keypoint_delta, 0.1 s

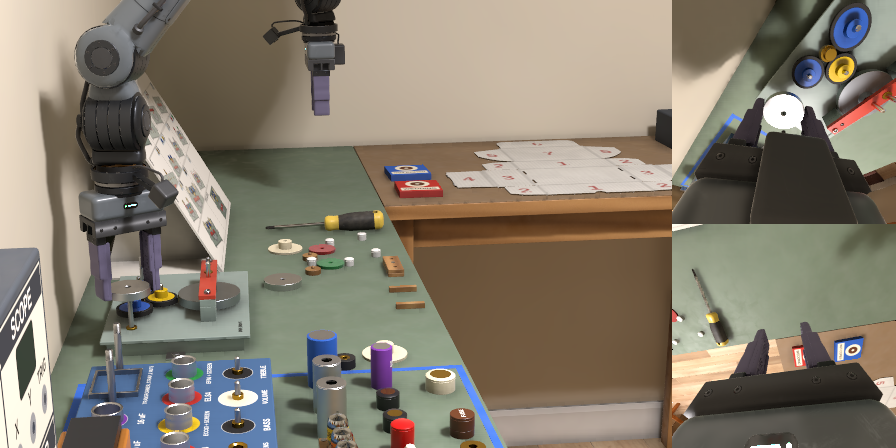R -34 343 2025, 0 100 0, -9 0 100, 46. L -269 443 1308, 0 100 0, 82 0 57, 55. Base. Camera 526, 0 27 96, 100 2 0

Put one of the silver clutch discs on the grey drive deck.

L500502501493500494509500506
